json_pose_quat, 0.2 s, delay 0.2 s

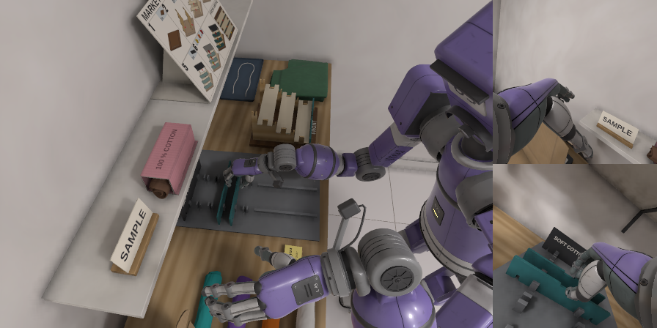R 561 -280 84, 34 -8 -94, 91 -20 35, 28, tips 15 25 124, 23 68 125, 6 68 125, -10 40 66. L 551 206 518, 70 -46 -55, -68 -66 -31, 96, tips 15 12 123, 21 -106 124, 4 -106 125, -13 -107 122. Base. Camera 525 405 1026, -1 -63 -77, -100 7 -5
{"right": {"position": [0.561, -0.280, 0.084], "rotation": [0.140, 0.768, 0.615, 0.110], "gripper": 0.028, "thumb": [0.015, 0.025, 0.124], "index": [0.023, 0.068, 0.125], "middle": [0.006, 0.068, 0.125], "ring": [-0.010, 0.040, 0.066]}, "left": {"position": [0.551, 0.206, 0.518], "rotation": [0.047, 0.780, -0.408, 0.472], "gripper": 0.096, "thumb": [0.015, 0.012, 0.123], "index": [0.021, -0.106, 0.124], "middle": [0.004, -0.106, 0.125], "ring": [-0.013, -0.107, 0.122]}, "base": [0.000, 0.000, 0.000]}

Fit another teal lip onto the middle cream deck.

{"right": {"position": [0.560, -0.279, 0.058], "rotation": [0.139, 0.765, 0.618, 0.115], "gripper": 0.016, "thumb": [0.015, 0.032, 0.124], "index": [0.023, 0.062, 0.125], "middle": [0.006, 0.062, 0.125]}}
